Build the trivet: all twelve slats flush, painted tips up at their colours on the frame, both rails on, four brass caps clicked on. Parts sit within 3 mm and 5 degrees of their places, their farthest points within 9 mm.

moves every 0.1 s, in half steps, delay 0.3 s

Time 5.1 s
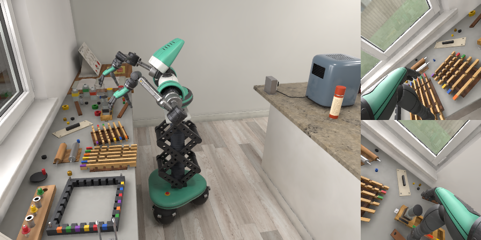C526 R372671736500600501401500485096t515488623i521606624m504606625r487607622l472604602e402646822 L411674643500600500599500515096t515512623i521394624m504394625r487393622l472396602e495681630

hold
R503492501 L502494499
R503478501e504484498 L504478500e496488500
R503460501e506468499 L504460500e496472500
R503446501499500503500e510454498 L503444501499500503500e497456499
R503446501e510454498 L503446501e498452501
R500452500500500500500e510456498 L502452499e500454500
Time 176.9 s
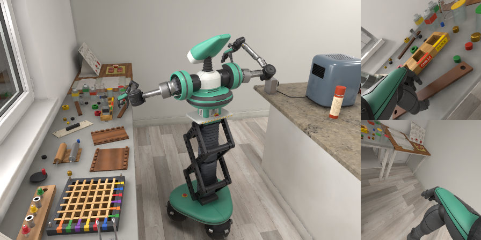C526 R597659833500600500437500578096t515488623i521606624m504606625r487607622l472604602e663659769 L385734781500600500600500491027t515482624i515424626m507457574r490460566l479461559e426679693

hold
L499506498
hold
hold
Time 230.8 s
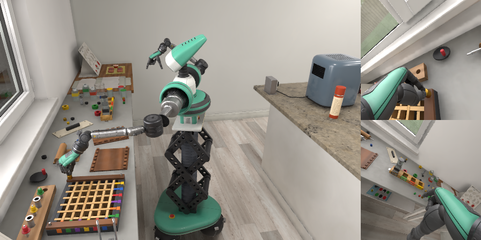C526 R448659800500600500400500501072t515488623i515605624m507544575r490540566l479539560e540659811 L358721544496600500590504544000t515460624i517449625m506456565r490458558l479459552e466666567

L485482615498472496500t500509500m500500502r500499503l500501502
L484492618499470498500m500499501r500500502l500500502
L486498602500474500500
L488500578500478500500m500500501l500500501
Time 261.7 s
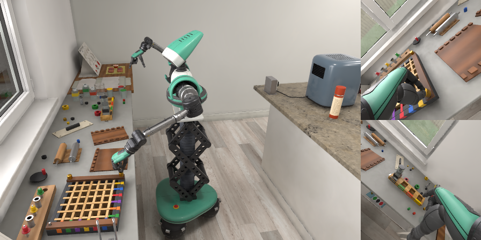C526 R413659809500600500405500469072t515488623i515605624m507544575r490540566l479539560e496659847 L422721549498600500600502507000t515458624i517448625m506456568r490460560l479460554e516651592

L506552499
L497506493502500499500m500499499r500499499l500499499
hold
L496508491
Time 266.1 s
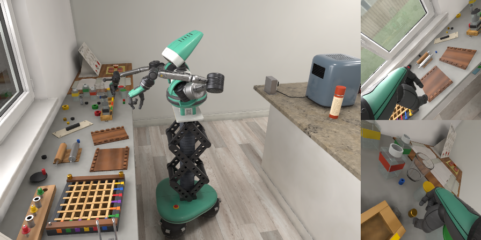C526 R351732842500600500449500586022t515521625i515572625m506544574r490540566l479539560e447666832 L439660612500600500600500496010t515471624i515436625m507456574r490460566l478461560e546626612

R500518500
R501514502
R500510500
R500508500
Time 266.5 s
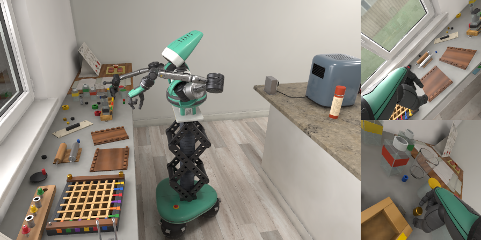C526 R350737841500600500449500586022t515521625i515572625m506544574r490540566l479539560e446668831 L439660612500600500600500496010t515471624i515436625m507456574r490460566l478461560e546626612

R500508500t501500499
hold
hold
R500504500t501503500i500499500
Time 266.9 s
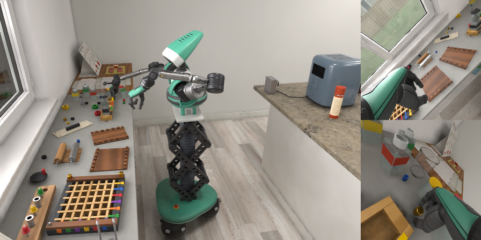C526 R350738841499600500449500586022t514521624i515572625m506544574r490540566l479539560e446668830 L439660612500600500600500496010t515471624i515436625m507456574r490460566l478461560e546626612

R500500500t501504500i500497500
hold
R500500500t500503500i500496500
Rt500503500
Ri500496500
Rt500503500i500496500
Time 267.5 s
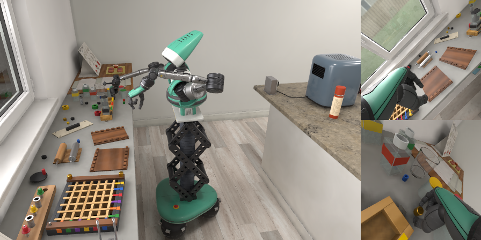C526 R350738841499600500449500586018t515524624i515570625m506544574r490540566l479539560e446668830 L439660612500600500600500496010t515471624i515436625m507456574r490460566l478461560e546626612

Rt500503500i500496500
R500500500t500503500i500496500
R500498500t499503500i500496500
R500488500t500499500i500499500
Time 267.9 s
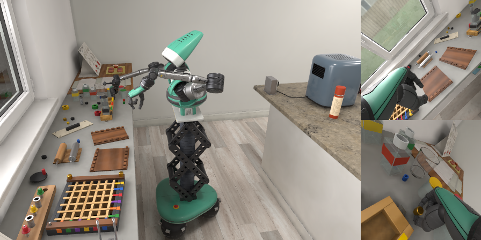C526 R350738841499600500449500586012t515528624i515566625m506544574r490540566l479539560e446668830 L439660612500600500600500496010t515471624i515436625m507456574r490460566l478461560e546626612

R500470500t500503499i500496499r500500499l500500499
R497438493500498500500t501508498i501492498m500500497r500500497l501500497
R494410483500492500500t501509498i501492498
R482406458500480500500t501509498i501491498m500500497r500500497l501501497
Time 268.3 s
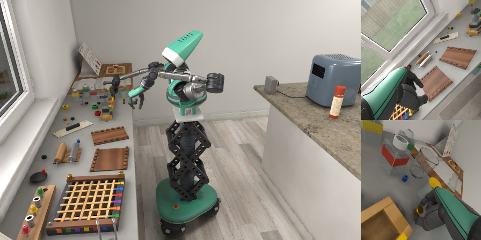C526 R350736841500600500449500586011t515528624i515564626m506544574r490540566l479539560e446668830 L439660612500600500600500496010t515471624i515436625m507456574r490460566l478461560e546626612

R471418434502468499500t501509498m500500497r500500497
R459442413502458499500m500500497r500500497l500500498
R454462402500452500500m500500497r500500497l500500498
R452482397500450500500
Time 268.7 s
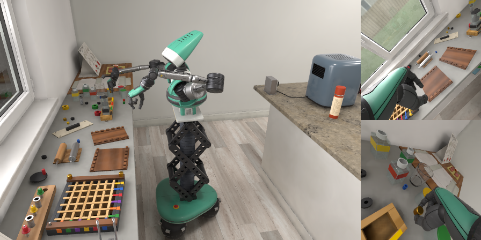C526 R348719835499600500441500580009t515529624i515563625m507544571r490540562l479540556e447664832 L439660612500600500600500496010t515471624i515436625m507456574r490460566l478461560e546626612

R452492399500450500500m500500497r500501497l500501498
R459498413500456500500
R469498435498468501500m500500497l500501498
R484500466498482501500m500500497r499501499
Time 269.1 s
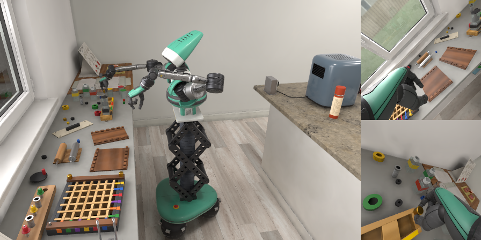C526 R338712815500600501417500556009t515529624i515563626m507544567r490540559l479540554e442662827 L439660612500600500600500496010t515471624i515436625m507456574r490460566l478461560e546626612

hold
R500500500
Rm500501499r500501499l500501499
hold
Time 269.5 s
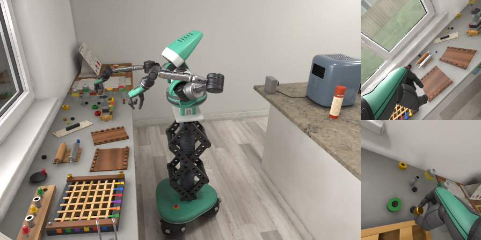C526 R333712803500600500407500538009t515530624i515563626m507544564r490541557l478541552e437663822 L439660612500600500600500496010t515471624i515436625m507456574r490460566l478461560e546626612

B501503504
B502509512
B504515521
L500502491 B506522529
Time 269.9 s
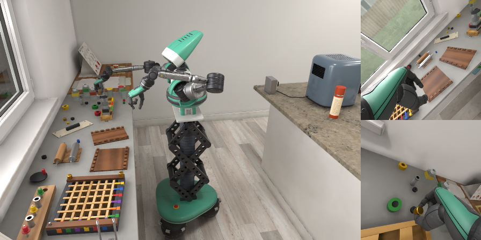C526 R333712803500600500407500538010t515530624i515563626m507545562r490542556l478542551e437663822 L439660612500600500600500496010t515471624i515436625m507456574r490460566l478461560e546626612

B508528537
B509534545
B510539552
B510544558
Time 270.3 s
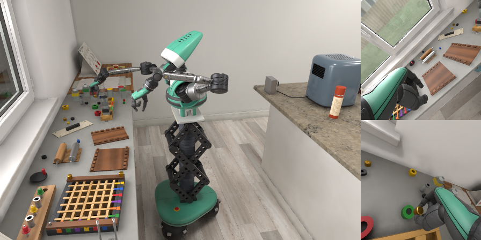C526 R327713785500600499405500531010t515530624i515563626m507545562r490542556l478542551e431663812 L445660601500600499600500503010t515471624i515436625m507456574r490460566l478461560e551626608

B511548565
B512552571
R503496496501500502500 B513556575
B513559578
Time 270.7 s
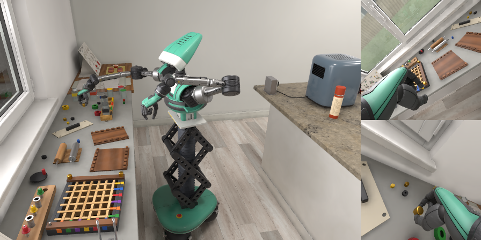C526 R317713738500600500401500516010t515530624i515563626m507545562r490542556l478542551e416663784 L463660575500600499598500518010t515471624i515436625m507456574r490460566l478461560e566626600

B513562582
B514563585
R505496502 B514564586
B514564585
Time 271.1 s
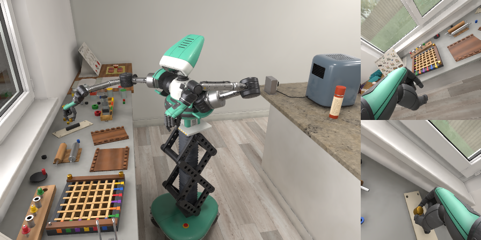C526 R316713671500600500400500494010t515530624i515563626m507545562r490542556l478542551e404663740 L495660545501600500592500540010t515471624i515436625m507456574r490460566l478461560e589626592

B514564585
B513563584
B513561582
B513558578
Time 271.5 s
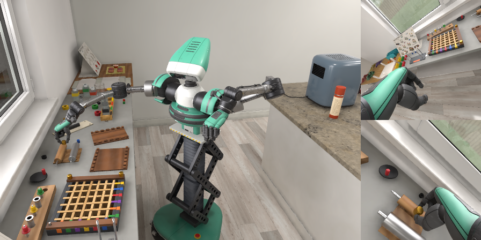C526 R334713599500600500405500469010t515530624i515563626m507545562r490542556l478542551e401663687 L538660520500600500579500561010t515471624i515436625m507456574r490460566l478461560e617626589

B513555574
B512552569
B511548564
B510543557
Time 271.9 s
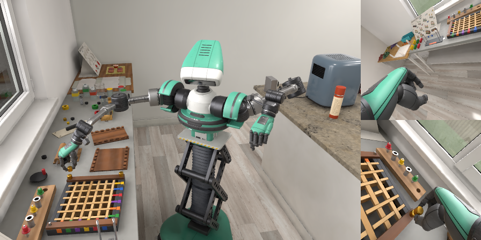C526 R366712536499600500415500448010t515530624i515563626m507545562r490542556l478542551e411663637 L583660507500600500562500578010t515471624i515436625m507456574r490460566l478461560e644626594

B509538551
B509532543
B507526536
B506520527
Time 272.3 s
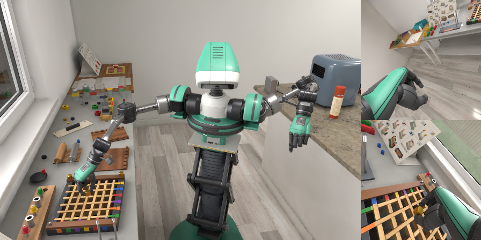C526 R401712494499600500425500433010t515530624i515563626m507545562r490542556l478542551e427663600 L620660505500600500547500588010t515471624i515436625m507456574r490460566l478461560e664626601

B504514519
B502507510
hold
hold
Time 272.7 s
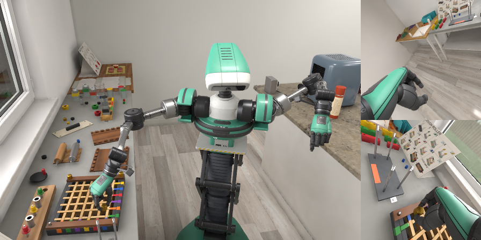C526 R422712474499600500432499426010t515530624i515563626m507545562r490542556l478542551e440663580 L639660507500600500539500592010t515471624i515436625m507456574r490460566l478461560e675626608

hold
hold
hold
R504498498
